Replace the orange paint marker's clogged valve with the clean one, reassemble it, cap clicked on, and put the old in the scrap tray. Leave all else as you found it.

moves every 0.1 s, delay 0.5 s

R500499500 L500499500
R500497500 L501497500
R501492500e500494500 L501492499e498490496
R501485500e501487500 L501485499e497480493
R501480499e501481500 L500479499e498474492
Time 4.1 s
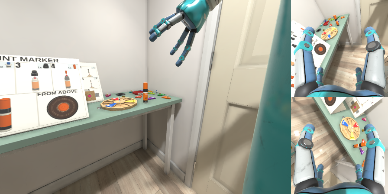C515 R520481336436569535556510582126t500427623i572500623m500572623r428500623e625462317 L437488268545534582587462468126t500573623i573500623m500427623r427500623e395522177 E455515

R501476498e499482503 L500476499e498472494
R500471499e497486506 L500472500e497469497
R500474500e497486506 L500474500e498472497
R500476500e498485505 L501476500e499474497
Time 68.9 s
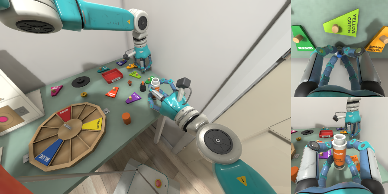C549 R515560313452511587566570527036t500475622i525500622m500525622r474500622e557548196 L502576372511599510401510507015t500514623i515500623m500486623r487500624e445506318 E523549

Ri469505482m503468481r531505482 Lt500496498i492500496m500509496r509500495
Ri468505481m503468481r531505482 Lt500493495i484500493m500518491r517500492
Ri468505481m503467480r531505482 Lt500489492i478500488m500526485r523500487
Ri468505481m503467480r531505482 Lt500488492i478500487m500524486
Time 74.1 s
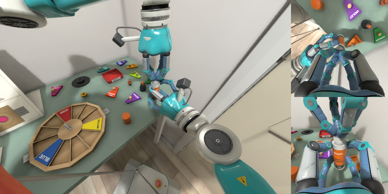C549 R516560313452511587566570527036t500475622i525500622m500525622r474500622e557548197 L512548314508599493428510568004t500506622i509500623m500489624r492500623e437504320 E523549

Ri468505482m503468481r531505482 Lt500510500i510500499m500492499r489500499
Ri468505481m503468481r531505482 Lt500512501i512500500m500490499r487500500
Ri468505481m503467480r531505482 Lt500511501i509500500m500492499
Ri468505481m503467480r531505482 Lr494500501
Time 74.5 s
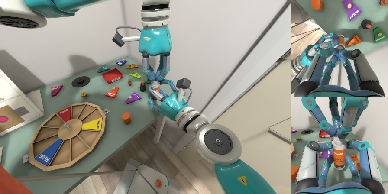C549 R516560313452511587566570528036t500475622i525500622m500525622r474500622e557548197 L512548314507599493428510568009t500509622i511500624m500486625r490500623e437504320 E523549

Ri468505481m503467480r531505482 Li502500500
Ri469505482m503468481r531505482
Ri468505481m503467481r531505482
Ri468505481m503467480r531505482 L499493500
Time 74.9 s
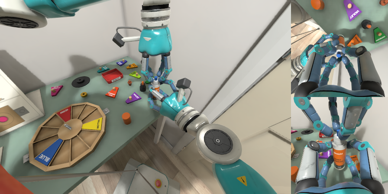C549 R516560313452511587566570527036t500475622i525500622m500525622r474500622e557548197 L512548314508599493428510568029t500520623i521500623m500478623r479500623e437504320 E523549

Ri468505481m503467480r531505482 L498484501
Ri469505482m503468481r531505482 L494481510500497501500m500501500
Ri468505481m503467481r531505482 L488485522501492502500
Ri469505482m503467481r531505482 L483502534502487503500
Ri468505481m503467480r531505482 L480524541502485504500
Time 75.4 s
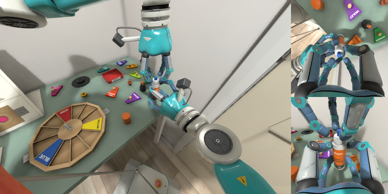C549 R516560313452511587566570527036t500475622i525500622m500525622r474500622e557548196 L512548314507599493428510568034t500523623i523500623m500476623r477500623e437504320 E523549

Ri468505481m503467480r531505482 L482541537502484504500
Ri468505481m503467481r531505482 L486548527503485504500
Ri469505482m503468481r531505482 L492542515503488503500
Ri469505482m503468481r531505482 L496531505502491502500
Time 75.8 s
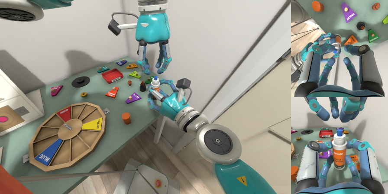C549 R516560313452511587566570527036t500475622i525500622m500525622r474500622e557548197 L509542320506600494422508563033t500523623i523500623m500477623r477500623e434501322 E523549

Ri469505482m503467480r531505482 L499517501502495501500
Ri468505482m503467480r531505482
Ri468505481m503467480r531505482 L500499499
Ri468505481m503468481r531505482
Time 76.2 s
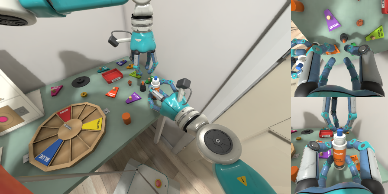C549 R516560313452511587566570527036t500475622i525500622m500525622r474500622e557548196 L502559335501600498410502544033t500523623i523500623m500477623r477500623e431506319 E523549

Ri469505482m503468481r531505482
Ri468505481m503467480r531505482 L500503500
Ri468505481m503467480r531505482 L501510500
Ri468505481m503467480r531505482 L501515500
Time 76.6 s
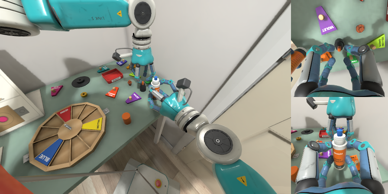C549 R516560313452511587566570527036t500475622i525500622m500525622r474500622e557548196 L501566336500600500407500538033t500523623i523500623m500477623r477500623e432508318 E523549

Ri469505482m503468481r531505482 L501516500
Ri469505482m503468481r531505482 L500516500
Ri469505482m503467481r531505482 L500514499
Ri468505481m503467480r531505482 L500509499
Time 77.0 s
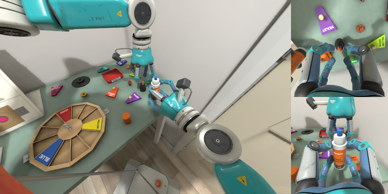C549 R516560313452511587566570527036t500475622i525500622m500525622r474500622e557548197 L501567336500600500408500538033t500523623i523500623m500477623r477500623e432509317 E523549

Ri468505481m503467480r531505482
Ri468505481m503467481r531505482
Ri468505481m503467481r531505482
Ri469505482m503468481r531505482 Lt500499500i499500500m500501500r502500499
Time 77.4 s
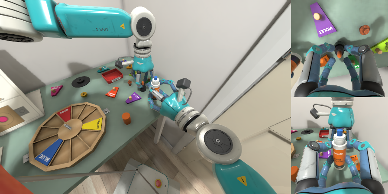C549 R516560313452511587566570527036t500475622i525500622m500525622r474500622e557548196 L502574336500600500408500538033t500523623i523500623m500477623r477500623e433512316 E523549

Ri469505482m503467481r531505482 Lt500491500i491500500m500509500r506500499
Ri469505482m503467481r531505482 Lt500490500i490500500m500510500r505500500
Ri468505481m503467480r531505482 Lt500495500i495500500m500505500r504500500
Ri468505482m503468481r531505482 Lt500496500i495500500m500505500r504500500
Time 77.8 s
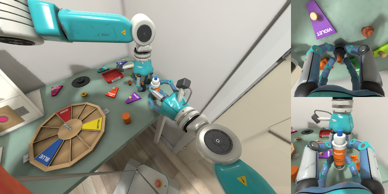C549 R516560313452511587566570527036t500475622i525500622m500525622r474500622e557548196 L502576336500600500408500538033t500523623i523500623m500477623r477500623e434512315 E523549

Ri468505481m503467481r531505482 Lt500501500i499500500m500500499r505500500
Ri469505482m503467481r531505482 Lr505500500
Ri468505481m503467480r531505482 Lt500492496i489500494m500512494r510500495
Ri468505481m503467481r531505482 Lt500483491i477500486m500524487r521500487
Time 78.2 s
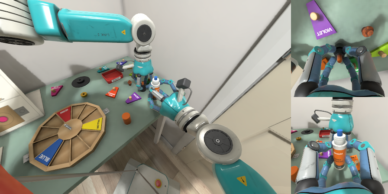C549 R516560313452511587566570527036t500475622i525500622m500525622r474500622e557548196 L502576336500600500408500538019t500516623i517500623m500483623r481500623e433512315 E523549

Ri468505481m503467481r531505482 L500492499500501500500t500485492i479500487m500521488r518500488
Ri469505482m503468481r531505482 L500482499t500487493i481500489m500519490r516500490
Ri469505482m503468481r531505482 L502466497500504499500t500488494i482500491m500517491r515500492
Ri468505481m503467480r531505482 L504452492499508499500t500489494i483500491r514500492
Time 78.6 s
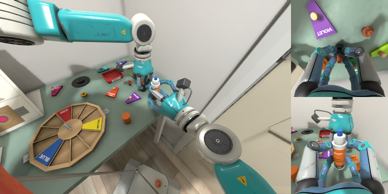C549 R516560313452511587566570527036t500475622i525500622m500525622r474500622e557548197 L502576336500600500408500538020t500516623i516500624m500483623r484500624e433512315 E523549

Ri468505481m503467480r531505482 L508444483499510500500
Ri469505482m503467481r531505482 L512442474500511500500t500488493i481500489m500519490r516500491
Ri469505482m503468481r531505482 L515445466500511499500t500486492i479500487m500521488r518500489
Ri468505481m503467481r531505482 L517450462499511499500t500485491i477500486m500523486r520500488e519482509
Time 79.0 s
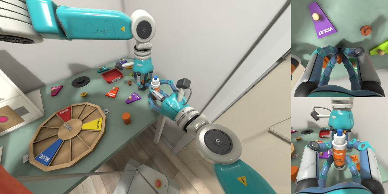C549 R516560313452511587566570527036t500475622i525500622m500525622r474500622e557548196 L502571335500600500408500539015t500514623i514500623m500486622r486500622e432509317 E523549

Ri468505481m503467481r531505482 L516468465499509500500e519481508
Ri468505481m503467480r531505482 L513491473499507500500e515489504
Ri469505482m503468481r531505482 L508507484499504500500i478500487r519500489
Ri469505482m503468481r531505482 L502512493t500489495i484500491m500517491r513500493
